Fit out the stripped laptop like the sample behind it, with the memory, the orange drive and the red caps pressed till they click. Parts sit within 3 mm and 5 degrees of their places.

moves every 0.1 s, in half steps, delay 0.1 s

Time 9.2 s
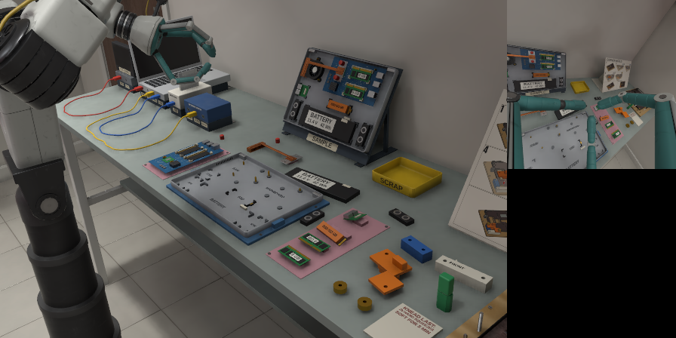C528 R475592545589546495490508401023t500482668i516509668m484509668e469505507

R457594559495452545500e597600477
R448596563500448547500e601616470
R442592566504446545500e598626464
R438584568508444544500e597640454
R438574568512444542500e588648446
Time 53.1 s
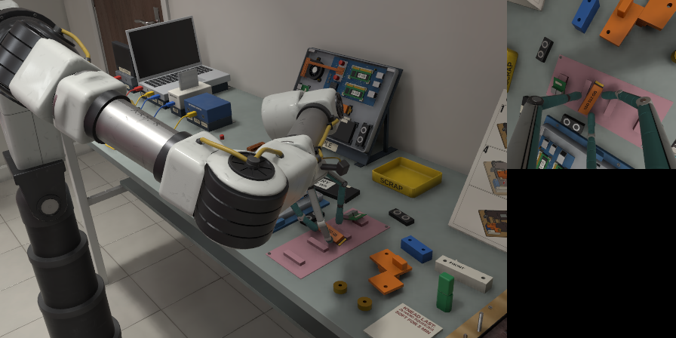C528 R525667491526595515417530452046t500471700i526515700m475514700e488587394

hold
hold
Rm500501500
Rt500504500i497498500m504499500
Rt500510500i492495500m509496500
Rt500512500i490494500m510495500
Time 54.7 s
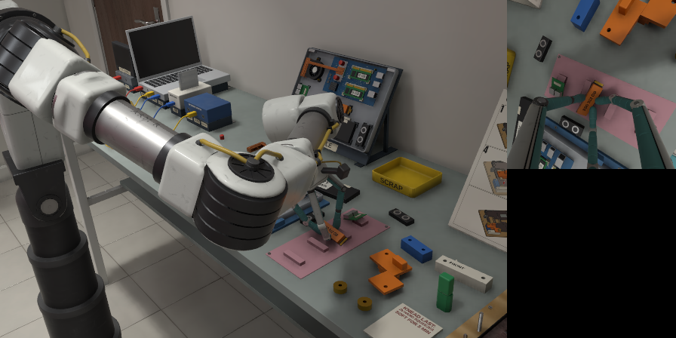C528 R526668492526595515417530452018t500480699i510509697m490509697e488588394

R499498501
hold
hold
hold
R497498500
hold
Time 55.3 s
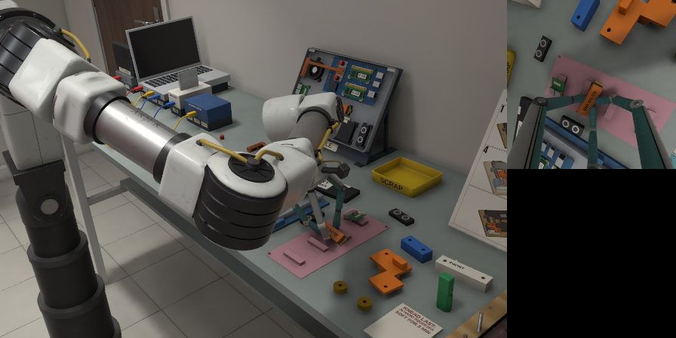C528 R526668492526595515417530452018t500480699i510509697m490509697e488588394

hold
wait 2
Rt500506498i500497499m500496499
Rt500499500i508501501m492501501
Rt500492500i514505502m486504502
Rt500491501i515505503m485505503
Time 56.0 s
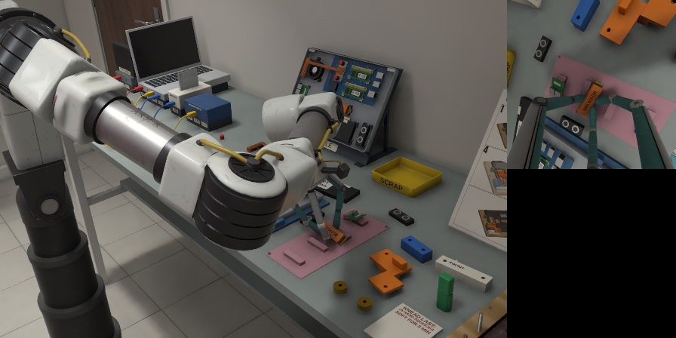C528 R526668492526595515417530452019t500479699i511509697m490509697e488588394

Ri510505502m489505502
Ri504502501m495503501
R499500501499500501500
R501504501497500506500m497502501
R503506500495500509500
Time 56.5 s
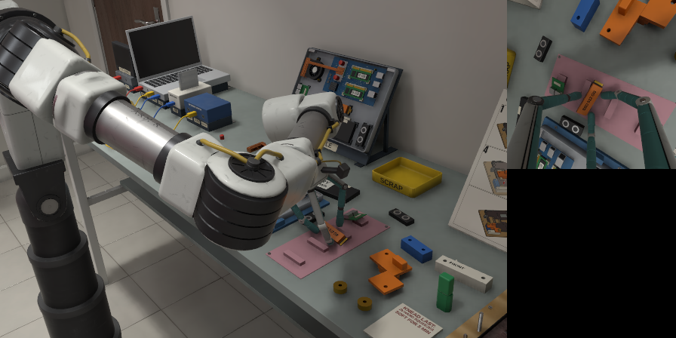C528 R526668491526595515417530452044t500471700i525514699m476514699e488588394

R504506501495500509500
R501506501496500507500i502502501
R501506501m497503501
Ri503501501
hold
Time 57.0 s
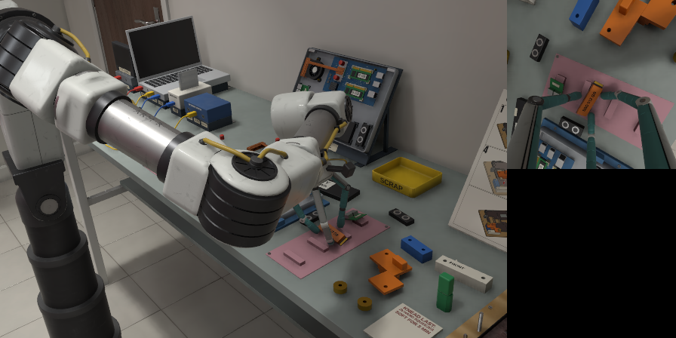C528 R526668491521597512416524452044t500471700i524514699m475514699e489589397

hold
R500506500497500503500i504501501
R500506500496500504500t500503500i500499501m501500501
R500506500496500504500t500509500i494496501m507497501
R499506501t500512500i491494501m510495501
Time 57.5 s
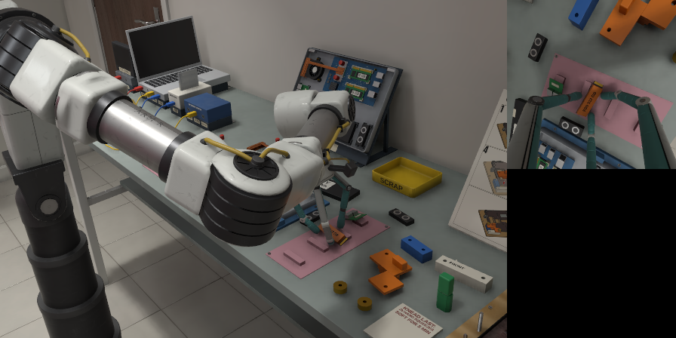C528 R526668491519598511415522451043t500473700i524514699m475514699e490589398

R499506501499500501500t500511500i490494500m511495500
Rt500500499i499500500m505498500
Rt500500499m506496499
Rt500506498i495496498m504496498
Rt500512498i489494497m508495498
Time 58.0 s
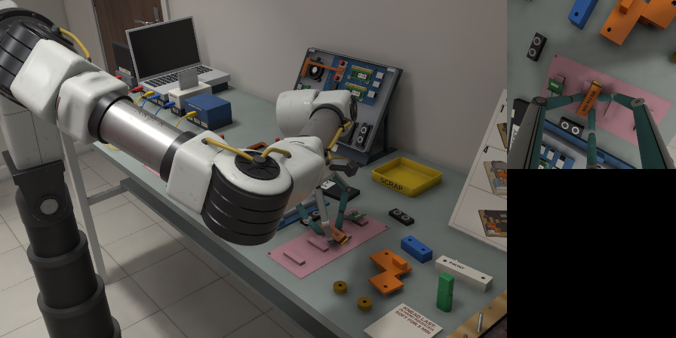C528 R526668491518598511415521451029t500477700i517510700m484510700e490589398

Rt500513497i487492496m509494497
Ri492492497m507493497
Ri493493497m507493497
Ri495493498m505494498
hold
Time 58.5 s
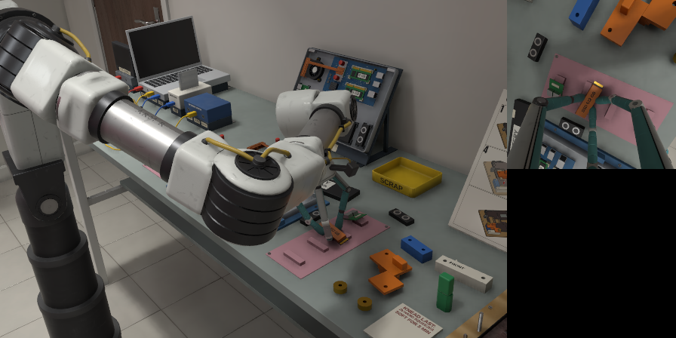C528 R527668492518598511415521451020t500479699i510509698m489509698e490589398

hold
R496482499
R490460504
R465446530496498504500
R433444558492494509500
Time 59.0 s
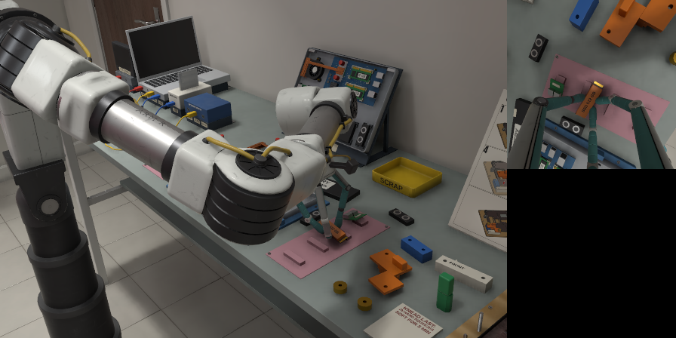C528 R526664492518598510415520451020t500479699i510510698m489510698e491589399

R403458584489492514500
R389470599488490516500i496492497m503493498
R379480606488490516500
R375488607488490516500
R373496606486490517500
